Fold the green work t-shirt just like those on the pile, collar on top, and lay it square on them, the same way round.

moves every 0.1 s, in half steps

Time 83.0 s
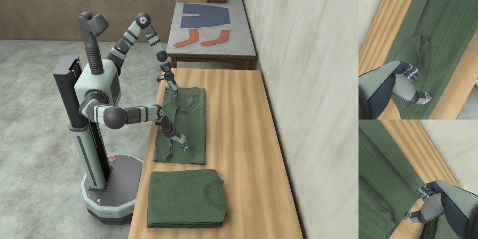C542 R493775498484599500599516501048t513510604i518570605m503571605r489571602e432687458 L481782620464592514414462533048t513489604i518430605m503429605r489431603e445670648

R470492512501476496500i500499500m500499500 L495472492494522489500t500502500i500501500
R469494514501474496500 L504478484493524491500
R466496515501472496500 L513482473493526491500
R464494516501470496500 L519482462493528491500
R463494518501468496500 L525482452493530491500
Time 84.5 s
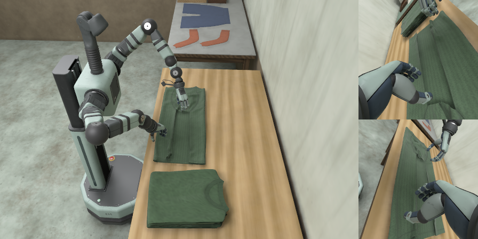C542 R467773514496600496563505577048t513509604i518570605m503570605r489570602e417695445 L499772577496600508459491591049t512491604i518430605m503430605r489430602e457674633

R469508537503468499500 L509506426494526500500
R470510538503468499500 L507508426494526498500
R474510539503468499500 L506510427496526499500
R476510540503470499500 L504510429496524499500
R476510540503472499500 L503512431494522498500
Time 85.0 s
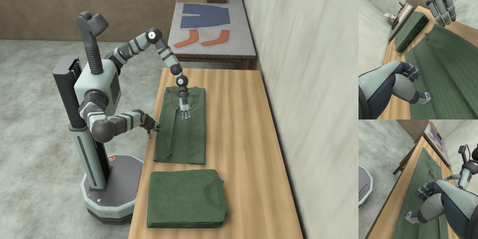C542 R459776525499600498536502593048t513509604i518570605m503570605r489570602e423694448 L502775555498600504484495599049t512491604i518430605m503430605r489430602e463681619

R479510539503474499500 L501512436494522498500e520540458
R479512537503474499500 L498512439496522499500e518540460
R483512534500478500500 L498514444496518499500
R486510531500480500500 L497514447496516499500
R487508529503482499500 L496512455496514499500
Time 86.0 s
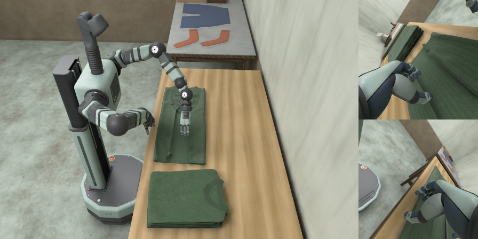C542 R453780537500600500507500600048t513509604i518570605m503570605r489570602e435694456 L502780533500600500507500600049t512491604i518430605m503430605r489430602e468693604

L499500504
R499498502
B502497500
B507487500
B513474500
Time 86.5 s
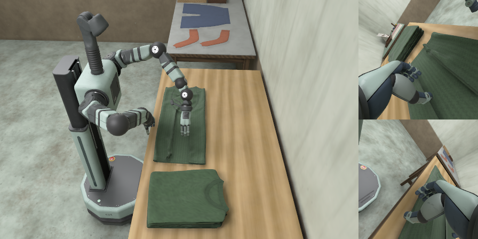C542 R453780537500600500508500600048t513509604i518570605m503570605r489570602e436694454 L502780533500600499508501600049t512491604i518430605m503430605r489430602e469694602

L500500494502500501500 B520462500
B525453500
B528448500
B527448501
B525453501
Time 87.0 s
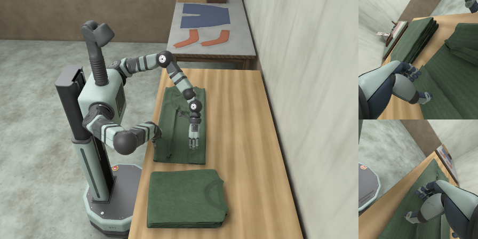C542 R465780510500600501508499600048t513509604i518570605m503570605r489570602e447694429 L514781506500600500508500600049t512491604i518430605m503430605r489430602e480693577

B520462501
L497496507 B515473500
B507486500
L497498507
hold
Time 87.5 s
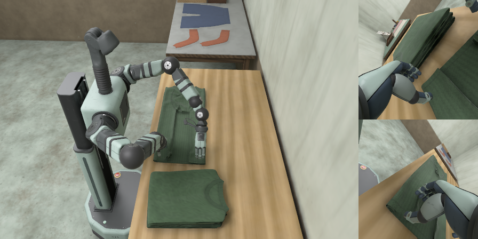C542 R471780497500600501508499600048t513509604i518570605m503570605r489570602e453694417 L520781493500600500507500600049t512491604i518430605m503430605r489430602e485693565

hold
hold
hold
hold
hold
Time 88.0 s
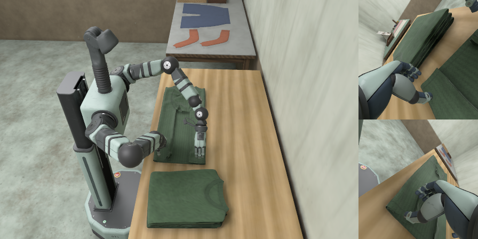C542 R470780497500600501507499600048t513509604i518570605m503570605r489570602e452694417 L520781494500600500507500600049t512491604i518430605m503430605r489430602e485694565

R496498505
hold
hold
R500504504 L499504502
R500510506 L497510503
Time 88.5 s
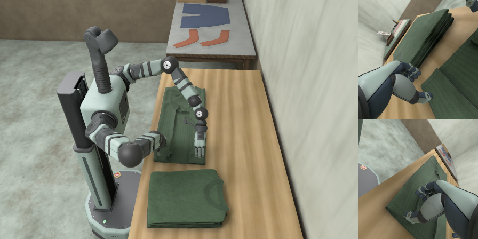C542 R470780498500600500507500600048t513509604i518570605m503570605r489570602e453694417 L520781494500600500507500600049t512491604i518430605m503430605r489430602e485694565

R500516511 L496516505
R499518513 L497518507
R499520513 L498520506
R500522511 L499522504
R500524506 L497524503
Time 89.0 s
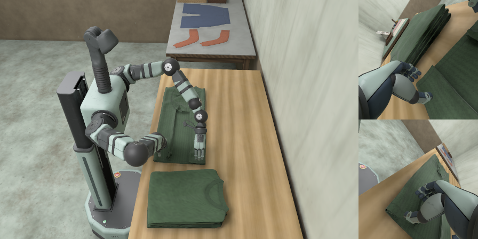C542 R471785500500600500507500600048t513509604i518570605m503570605r489570602e457697420 L519786495500600500507500600049t512491604i518430605m503430605r489430602e486697565

R500524504 L497522503
R499524504 L497522501
R497522501 L497520501
R497518501 L499516502
R499514502 L499512504
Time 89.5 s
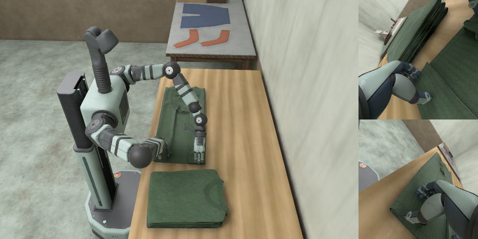C542 R471792501500600500507500600048t513509604i518570605m503570605r489570602e460701421 L519792495500600500507500600049t512491604i518430605m503430605r489430602e487701564

R499508502 L497506503
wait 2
Rm500501501 L499500502
Ri500501500
R499504502 L497502501
R499506502 L499506502
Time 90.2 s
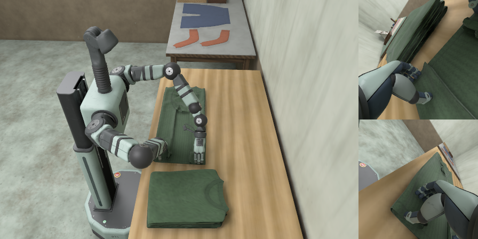C542 R471793501500600501507499600048t513509604i518570605m503569605r489570602e461702421 L519793495500600500507500600049t512491604i518430605m503430605r489430602e487702564

R497506501
hold
hold
Rt500504500i500497500m500497500r500497500 Lt500496500i500503500m500503500r500503500
Rt500506500i500495500m500495500r500495500 Lt500495500i500505500m500505500r500505500
Rr500495500
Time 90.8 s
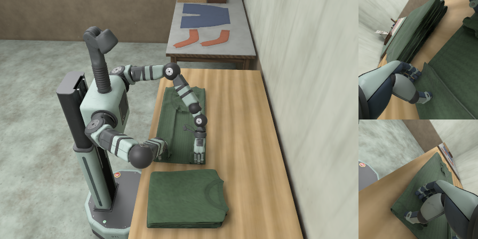C542 R471793501501600501507499600046t513509604i518568605m503567605r489568602e461702421 L519793495500600500507500600046t513490604i518432605m503432605r489432603e488702563

Ri500495500m500495500r500495500 Lt500495500i500505500m500505500r500505500
R498506499t500505500i500495500m500495500r500494500 Lt500495500i500505500m500505500r500506500
Rt500505500i500495500m500495500r500494500 Li500505500m500505500r500506500
Ri500495500m500495500r500494500 Lt500495500i500505500m500505500r500506500
Rt500505500i500494500m500495500r500494500 Li500505500m500504500r500506500
